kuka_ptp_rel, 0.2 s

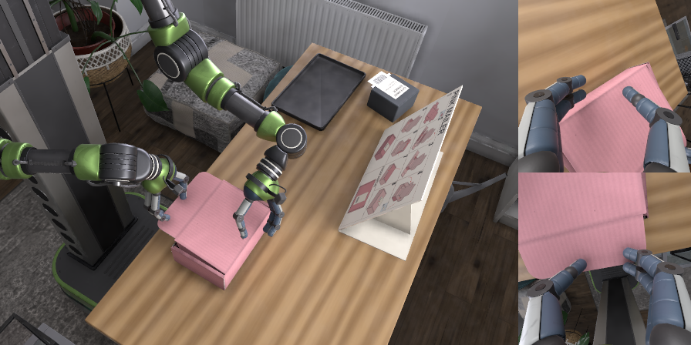R joints -26 -23 117 32 -63 114, 345 -42 925, 19 2 -98, -15 -99 -5, 52, tips 0 -35 145, 12 34 147, -12 34 147. L joints -5 16 64 64 -93 47, 559 8 910, 21 -53 -82, -57 -75 33, 52, tips 0 35 145, 12 -34 147, -12 -34 147. Torso joints 768. Base. Camera 815 -491 1900, -27 53 -80, 87 50 3

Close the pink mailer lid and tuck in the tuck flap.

R: PTP_REL {A1 -0.28, A2 0.00, A3 -0.32, A4 -0.17, A5 0.25, A6 0.24}
R: GRIP(52.4)
L: PTP_REL {A1 -0.40, A2 1.19, A3 -2.69, A4 -0.06, A5 0.50, A6 -1.37}
